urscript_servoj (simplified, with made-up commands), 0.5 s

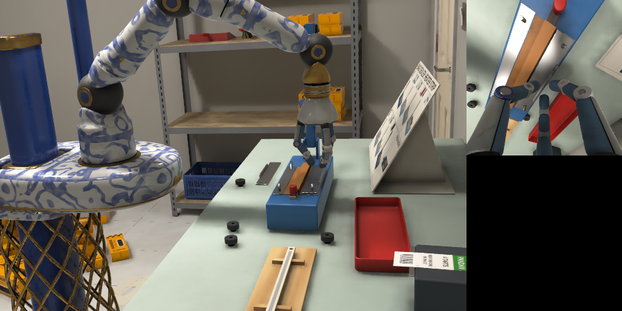R joints 17 44 27 83 -22 59 15, 597 6 983, 0 0 -100, 100 1 0, 19, tips 0 -17 147, 16 9 147, -15 9 147. Torso joints 594. Base. Camera 764 -1236 1367, -28 92 -28, 96 27 -7
servoj([0.2959, 0.7677, 0.4784, 1.4435, -0.3800, 1.0269, 0.2604])
rq_move(220)
set_thumb([0.000, -0.017, 0.147])
set_index([0.016, 0.009, 0.147])
set_middle([-0.015, 0.009, 0.147])
set_torso([0.594])
set_base([0.000, 0.000, 0.0000])

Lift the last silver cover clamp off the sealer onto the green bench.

servoj([0.3167, 0.7972, 0.5028, 1.4160, -0.4150, 1.0307, 0.2659])
rq_move(221)
set_index([0.015, 0.009, 0.147])
set_middle([-0.015, 0.008, 0.147])
